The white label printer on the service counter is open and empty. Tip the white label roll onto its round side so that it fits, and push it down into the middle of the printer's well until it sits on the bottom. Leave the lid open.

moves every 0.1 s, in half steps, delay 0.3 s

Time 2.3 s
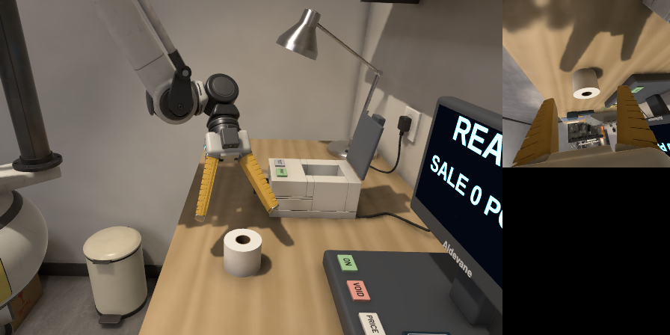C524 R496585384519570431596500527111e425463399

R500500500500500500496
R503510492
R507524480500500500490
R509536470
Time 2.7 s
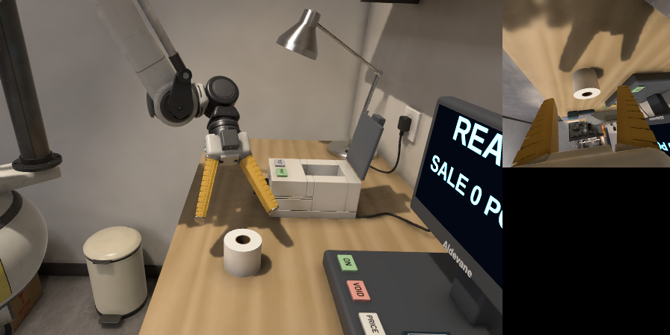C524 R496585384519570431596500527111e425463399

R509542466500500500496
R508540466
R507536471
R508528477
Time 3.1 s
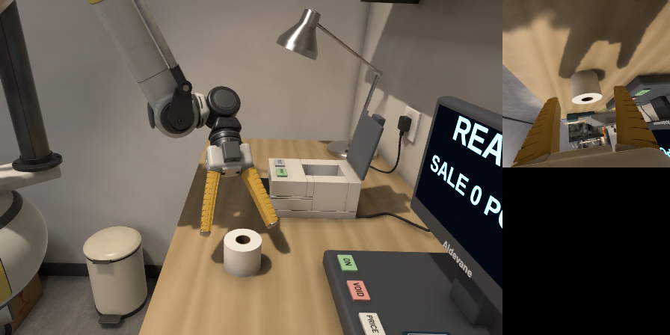C524 R498592378520569431596500527097e430467398

R506520482
R502512488
R500506496500500500497
hold
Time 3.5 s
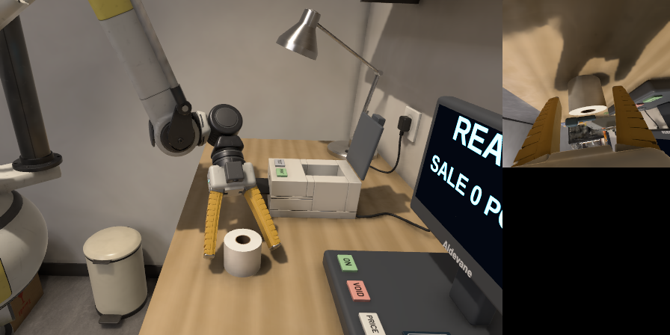C524 R499598373520569431596500527097e435472397

hold
hold
hold
R500498500500500500463
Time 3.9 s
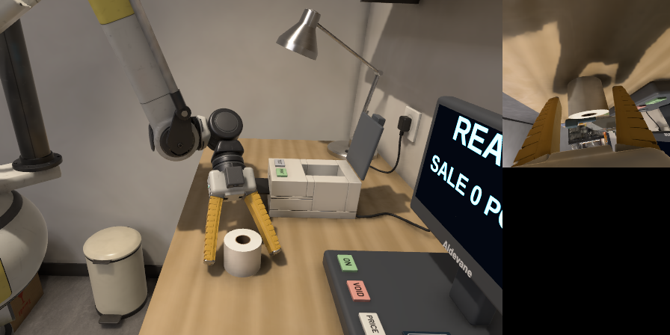C524 R499599372520569431596500527097e435472397

hold
R500500500
hold
hold
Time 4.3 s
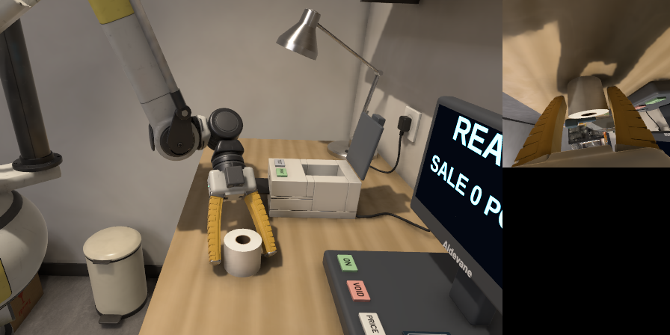C524 R499598373519569431596500527066e435472397

R500494500508500503500
R501488502516500506500
R499482503525500507500
R500480504532500508500
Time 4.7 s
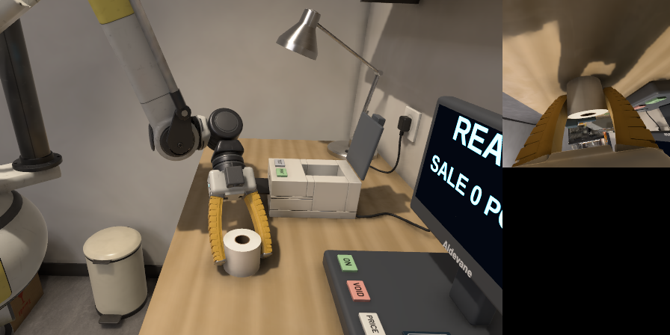C524 R499598373519571432596500527066e435471396

R498482505534500509500
R499486507536500509500
R499492509537500510500
R501494513537500510500
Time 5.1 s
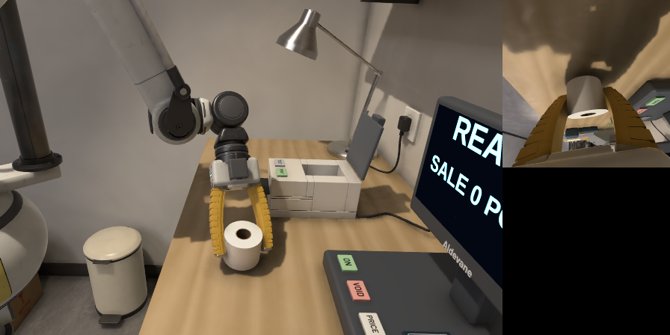C524 R499595373514584448596500526065e429462388

R501496513537500510500
R499496513537500510500
R499496513536500509500
R500498515536500509500
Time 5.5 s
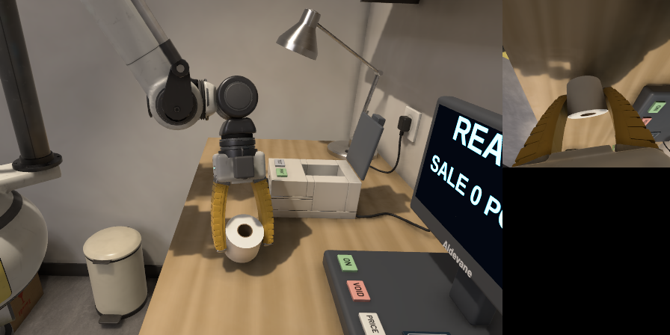C524 R499593376507596473596500526065e425457380

R500500515537500510500
R502500514537500510500
R502500514535500511500
R500500515535500511500
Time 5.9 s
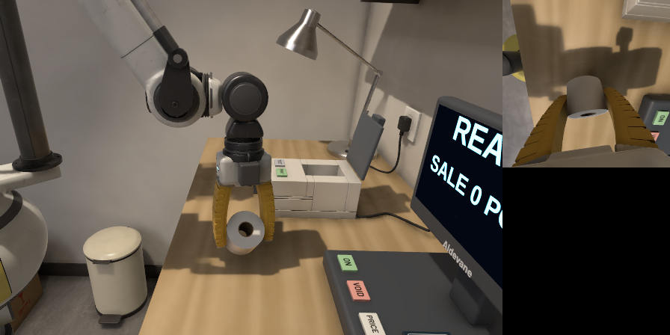C524 R499593379501600499596500526065e425456373

R499502513537500510500
R501504513537500510500
R500504511537500510500
R500506511538498512500
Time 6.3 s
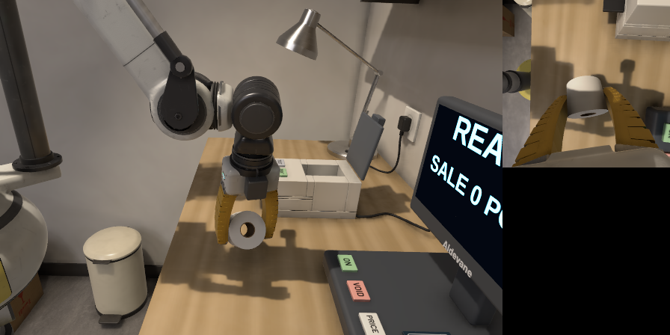C524 R499593382493597525596500526065e429459367

R499512509535498511500
R499518507533500510500
R498518505530500509500
R499516503525500509500
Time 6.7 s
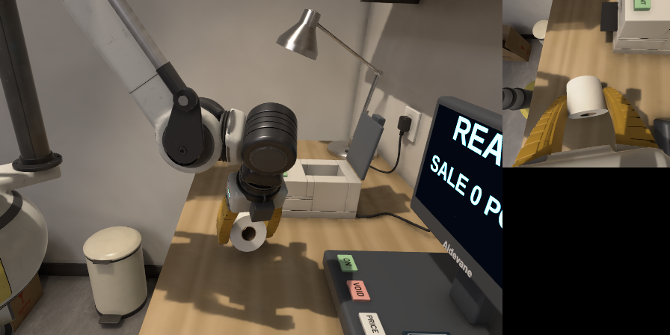C524 R499595385486586550596500527065e436467361

R500512500518500507500
R501508502512500503500
R500504500507500501500
hold
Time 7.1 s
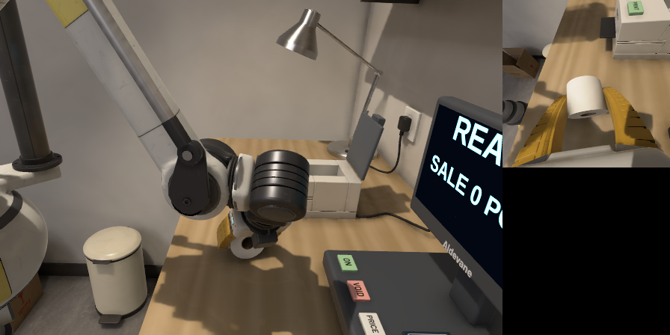C524 R499598386482574565596500527065e442476355

hold
hold
R500500500500500500522
hold
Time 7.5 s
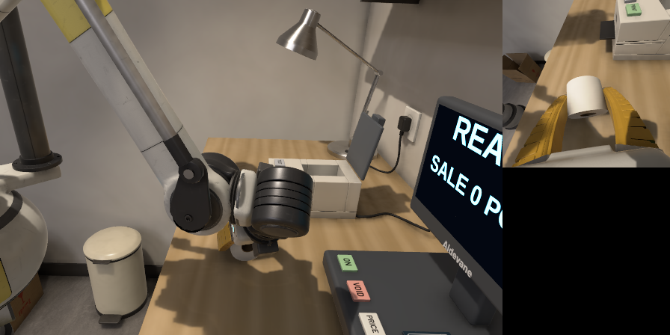C524 R499599386481572567596500527065e443477354

hold
hold
hold
hold
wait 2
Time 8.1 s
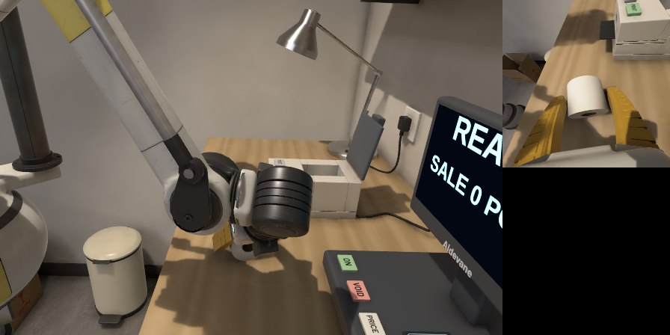C524 R499599386481572567596500527089e443477354

R500496500499496498522
R500486500498490494500
R498480501493482490500
R498478501492474486500
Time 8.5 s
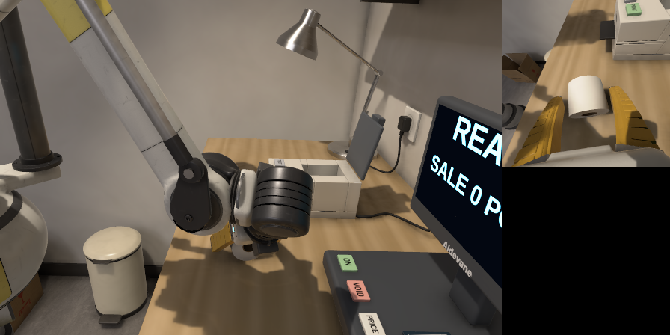C524 R499598386481572567596500528103e443477354

R500478500491468484500
R500478500491466484500
R497480499490466482500
R497482499490466482500
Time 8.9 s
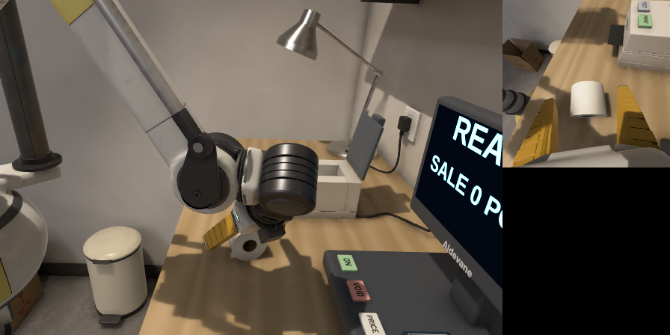C524 R499594385477577559589493544111e440473358

R500486500490466482500
R500488500490464482500
R499488498489466483500
R499488498489466483500
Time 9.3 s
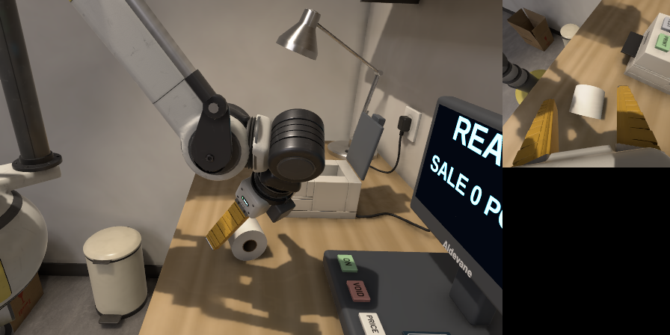C524 R499590385473584547574486566111e437468362

R500492500490466482500
R500494500491466484500
R499494498491466484500
R500496500490466482500
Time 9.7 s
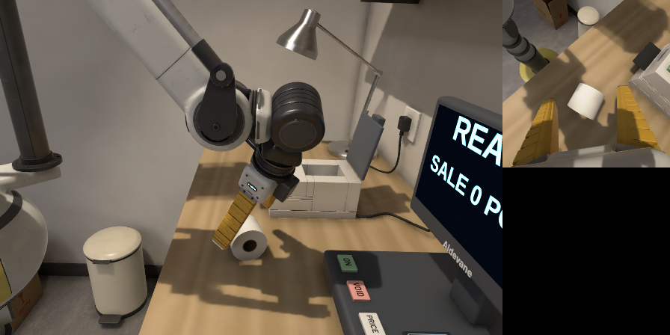C524 R499588385474591533552484584111e433464366

R500498500490466482500
R502500499490468482500
R501500497490466482474
R499502498490466482500
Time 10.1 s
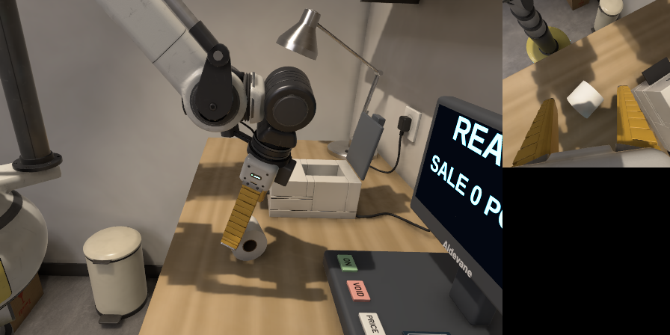C524 R499587385479595521527485595111e430460370

R500504500490466482500
R502506499490466482500
R502506499490468482500
R500504500491472484500
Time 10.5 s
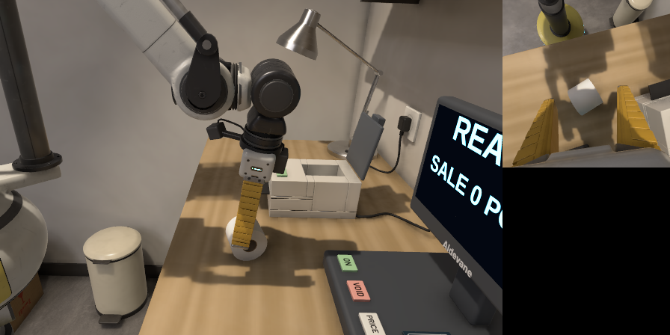C524 R499587385487599510501490600111e426457372

R500504500493478488500
R502506499494482492500
R500504500496488495500
R500502500498494496500
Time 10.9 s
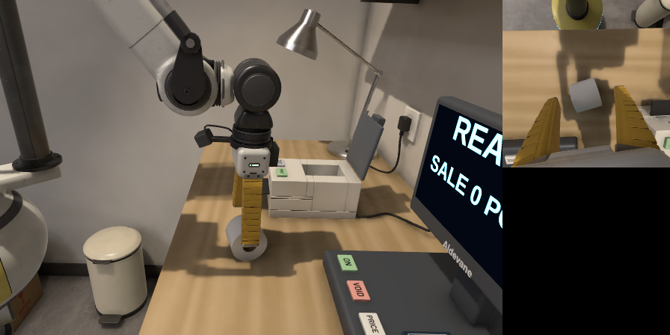C524 R499588385497600502479498598085e423455375

R500500500
hold
hold
R500500500500500500460
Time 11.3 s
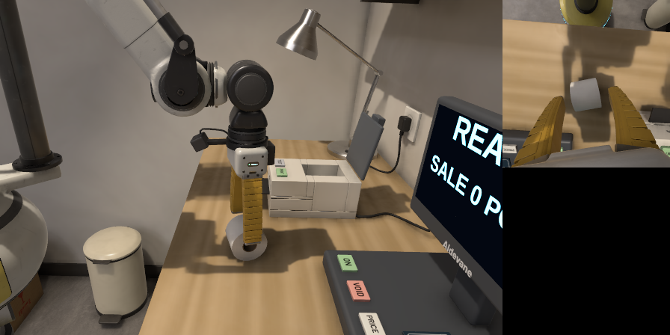C524 R499589384500600500473500596085e423455375

R500500500500500500460
R500500500500500500460
hold
R500500500500500500473
hold
R502490504
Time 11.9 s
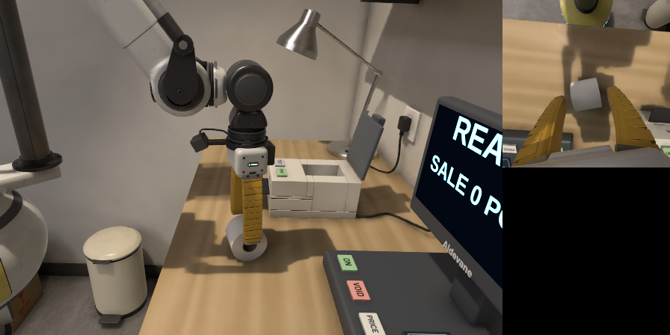C524 R499589384500600500473500596059e423455375

R505470507
R513448516500502500500
R524430527500506500500
R536424539500510500500
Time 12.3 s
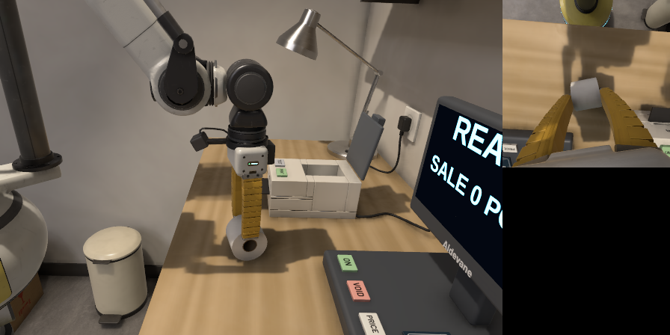C524 R500587385500600500473500596054e421453375

R544428547500510500500
R551434554502510499500
R559444562502512499500
R563456567501512497500
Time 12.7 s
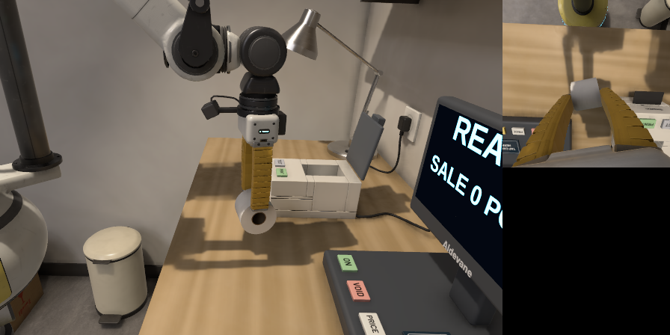C524 R506572391499600499478500598054e417451377

R566466570501512497500
R567476571501510497500
R570484573501510497500
R571492574502512499500
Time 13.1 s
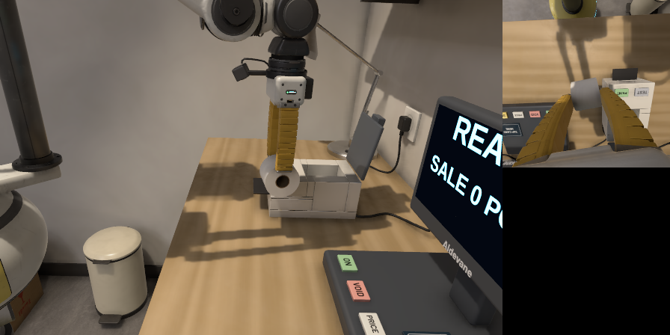C524 R518561405499600500486500599054e422455382

R567502571502512499500
R562510565501510497500
R550516552501508497500
R539518542
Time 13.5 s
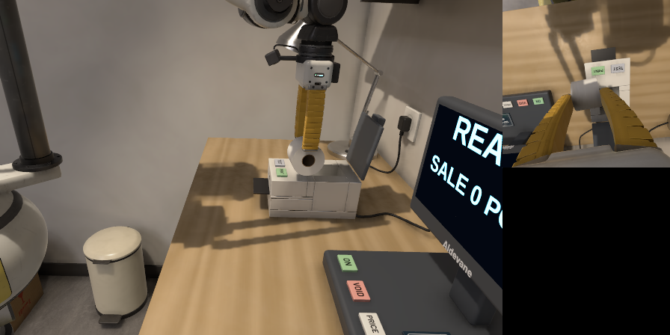C524 R533558420499600500495500600054e433467389

R531518532
R521512519
R508504508
hold
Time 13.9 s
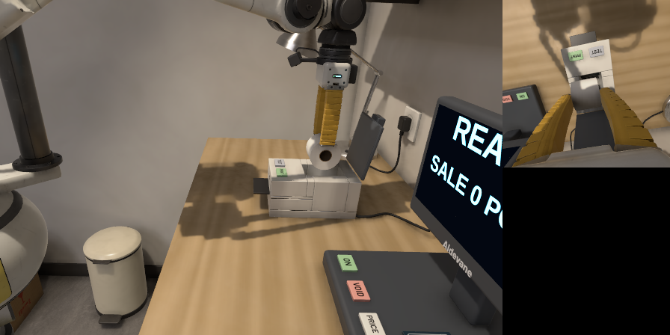C524 R543561430499600500499500600054e441479395

R500500500
hold
hold
R498510501
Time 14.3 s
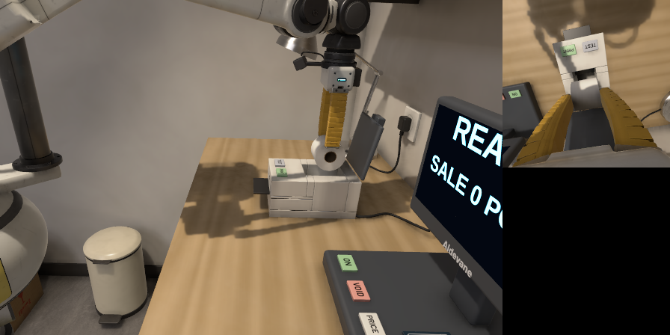C524 R545562432500600500499500600054e442480395

R499522503
R501534502
R501540502
R500542500
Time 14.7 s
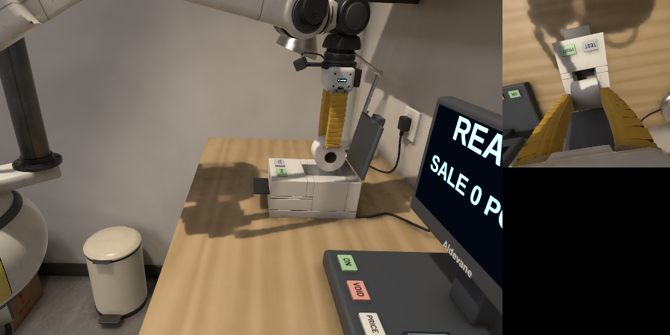C524 R545564432500600500499500600054e442481395

R500540500
R500534500
R500530500
R500524500
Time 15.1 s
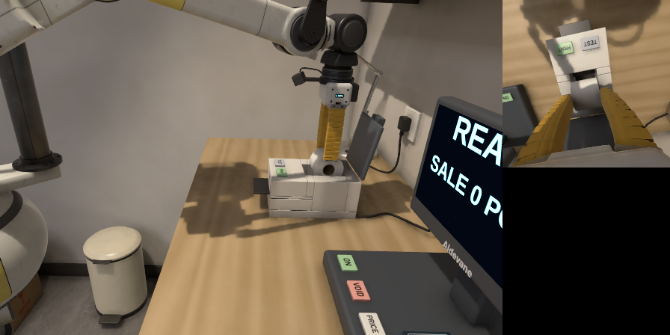C524 R545572432500600500499500600054e444484396

R500516500
R500508500
hold
hold
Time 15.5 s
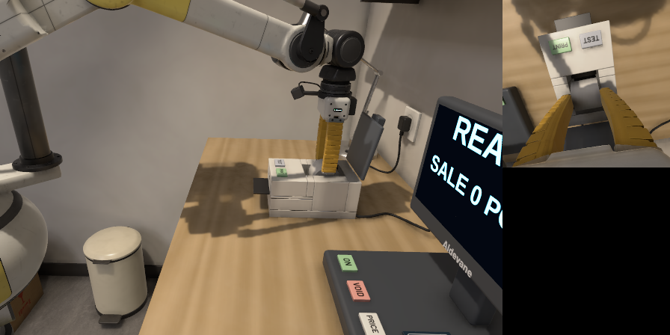C524 R545579432500600500499500600054e445486396

R500500500500502500510
hold
R500500500500500500500
hold
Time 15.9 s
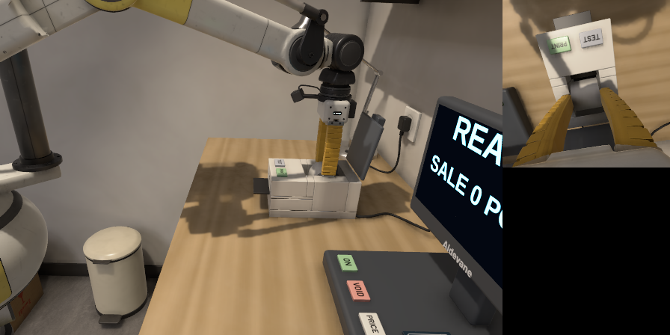C524 R545579432500600500499500600054e445486396

hold
R500500500500500500460
R500500500500500500460
R500500500500500500460
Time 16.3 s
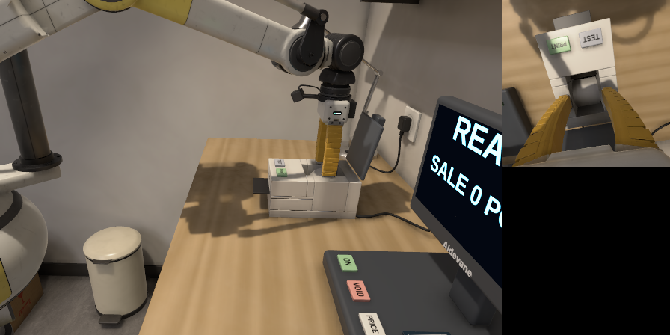C524 R545579432500600500500500600062e445486396

R500500500500500500460
R500500500500500500477
hold
hold
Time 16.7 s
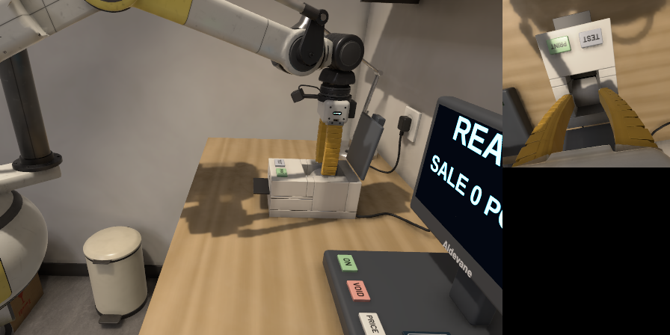C524 R545579432500600500500500600025e445486396

R500504500
R500510500
R500512500
R500510500
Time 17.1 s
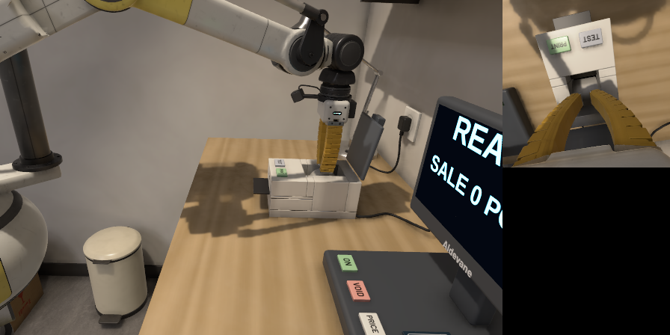C524 R545579432500600500500500600016e445486396

R500510500
R500512500
R500512500
R500500500
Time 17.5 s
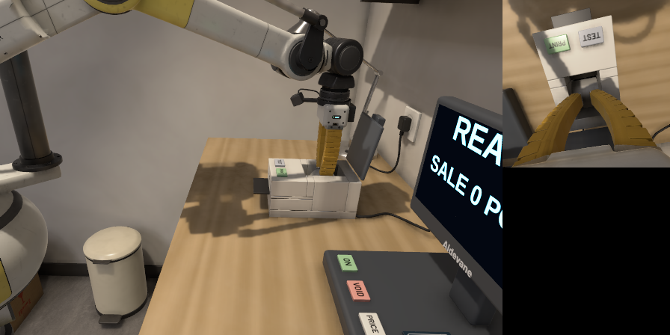C524 R545582432500600500500500600017e445487397

hold
hold
hold
hold
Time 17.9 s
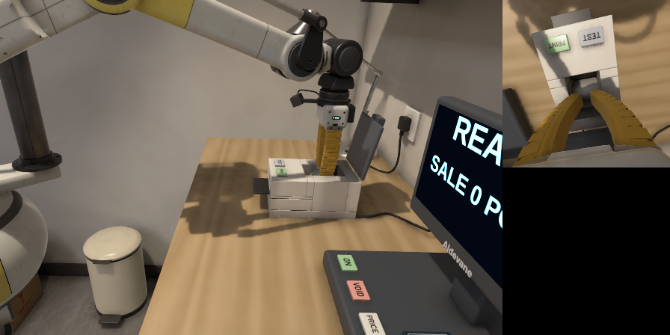C524 R545582432500600500500500600016e445487396

hold
R498482501
R498460501500500500540
R491438499500500500540
R485426500500500500540
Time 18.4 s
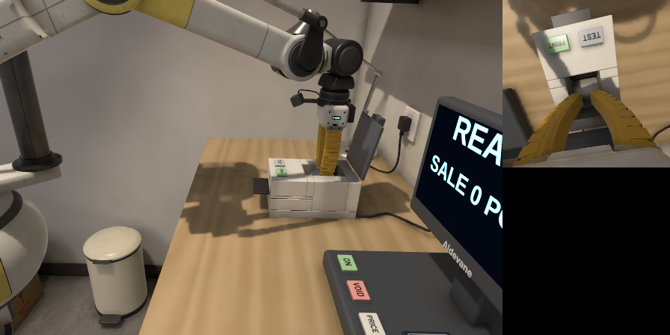C524 R545581432500600500500500600016e445487396

R474422500500500500540
R465426500500500500540
R459436500500500500540
R459452500500500500540
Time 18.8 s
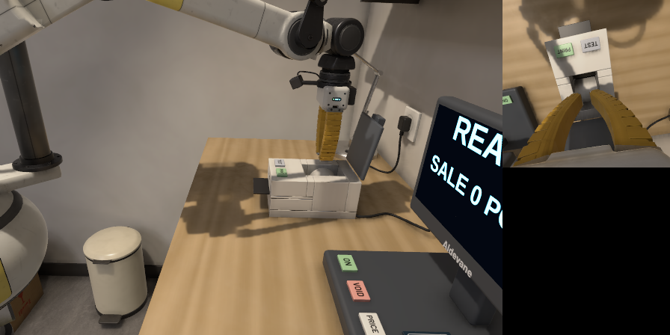C524 R543568432500600500500500600017e440478395

R465468500500500500540
R471478499500500500531
R482488499
hold
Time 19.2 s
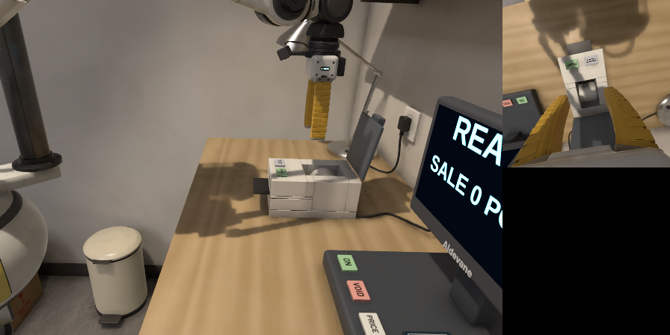C524 R534555433500600500500500600092e432467394

hold
hold
hold
hold
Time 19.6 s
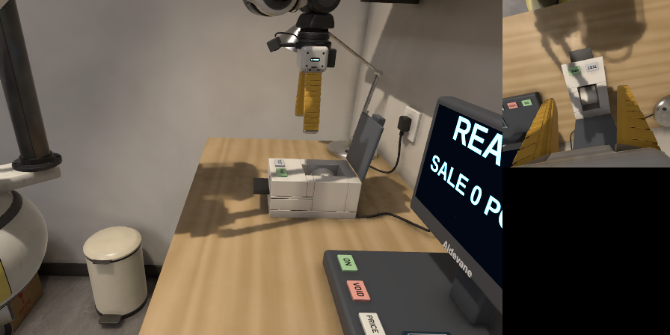C524 R531553433500600500500500600111e430465393

hold
hold
hold
hold
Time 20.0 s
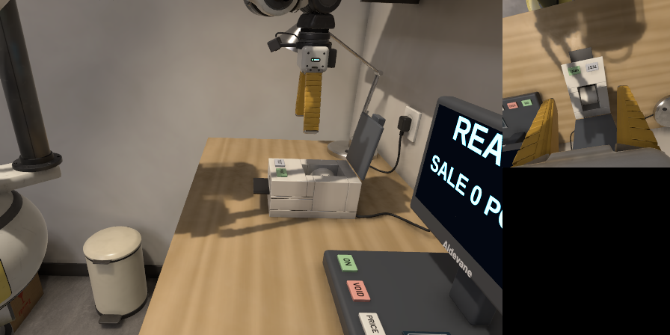C524 R531553432500600500500500600111e430465393

hold
hold
hold
hold
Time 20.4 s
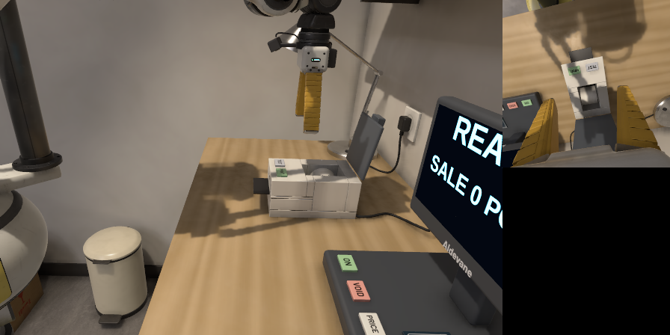C524 R531553432500600500500500600111e430465393

done
